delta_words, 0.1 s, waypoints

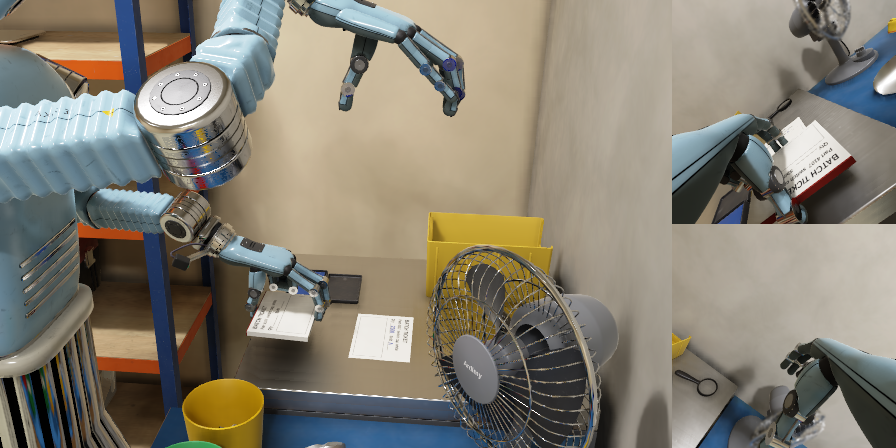R 78 213 891, 0 100 0, 99 0 -11, 108, tips 16 23 126, 25 155 127, 7 155 127, -11 156 122, -28 156 103. L -89 639 1090, 9 100 -1, -99 9 13, 100, tips 16 -31 126, 26 -147 127, 7 -147 127, -10 -65 57, -22 -63 51. Camera 689, 0 40 92, 100 0 0

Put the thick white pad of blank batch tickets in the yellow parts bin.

R away 1 L right 72 up 38 away 27 tipaway 6 tipright 1 close 14t500497501i499503501m500504501r500500500l501501501
